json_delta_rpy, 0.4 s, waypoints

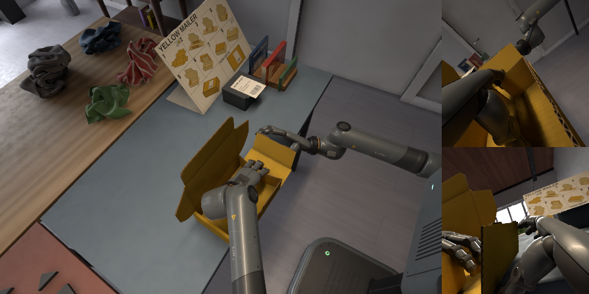R 500 -146 24, 51 81 -30, 80 -33 50, 96, tips 17 -29 114, 31 121 113, 6 123 115, -20 122 112. L 488 -5 17, 0 -20 -98, 1 98 -20, 96, tips 16 35 109, 30 -118 115, 6 -120 116, -19 -120 113. Base. Camera 328 303 794, 36 -42 -83, -84 -53 -10

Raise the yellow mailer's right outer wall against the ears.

{"right": {"position": {"x": 4.9, "y": 9.1, "z": 17.0}, "rotation": {"roll": -0.5, "pitch": 6.2, "yaw": 2.3}, "thumb": {"thumb_x": 0.4, "thumb_y": -0.5, "thumb_z": -0.8}, "index": {"index_x": 0.0, "index_y": 0.0, "index_z": 0.6}, "middle": {"middle_x": 0.0, "middle_y": -0.3, "middle_z": -0.5}, "ring": {"ring_x": 0.4, "ring_y": 0.1, "ring_z": -0.1}}, "left": {"position": {"x": -1.0, "y": 1.0, "z": -8.9}, "rotation": {"roll": -3.2, "pitch": 0.3, "yaw": -1.0}, "thumb": {"thumb_x": -0.3, "thumb_y": 2.4, "thumb_z": -1.3}, "index": {"index_x": 0.0, "index_y": -1.0, "index_z": 0.0}, "middle": {"middle_x": 0.0, "middle_y": 0.3, "middle_z": 0.5}, "ring": {"ring_x": 0.1, "ring_y": 0.3, "ring_z": 0.3}}}
